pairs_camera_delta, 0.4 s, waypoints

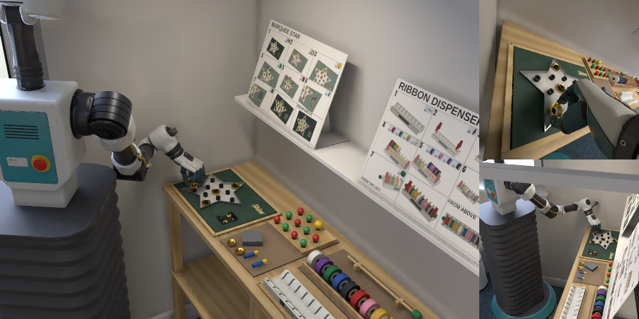R -171 89 2101, -1 87 49, 99 5 -9, 17, tips 15 25 124, 15 69 125, 6 45 63, -10 43 56, -22 42 51. Base. Camera 1160, 1 -87 -49

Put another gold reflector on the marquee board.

position x=+1 y=+12 z=+5 rotation rx=+0.0 ry=+0.1 rz=+0.1 grip=-15 thumb thumb_x=+0 thumb_y=+8 thumb_z=-2 index index_x=+2 index_y=-7 index_z=-1 middle middle_x=+0 middle_y=+0 middle_z=+0 ring ring_x=+0 ring_y=+0 ring_z=+0 little little_x=+0 little_y=+0 little_z=+0 | base forward=+0 left=+0 turn_left=+0.0
